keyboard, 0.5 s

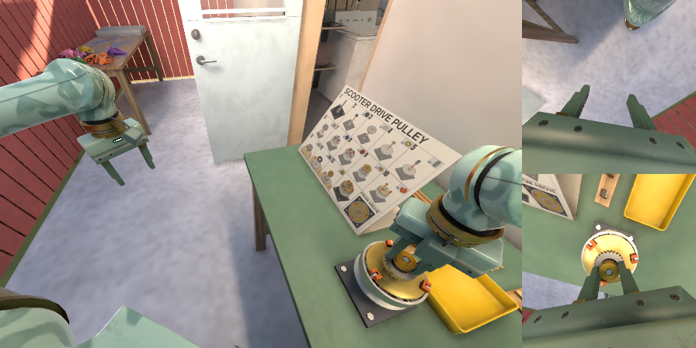R 267 361 145, 1 100 2, 73 0 -68, 32. L -318 338 355, 0 100 0, -65 0 -76, 67. Base. Camera 520, 0 70 72, 100 0 0

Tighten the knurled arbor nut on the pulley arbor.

R> f1 w1 k1 e63 j1 x32
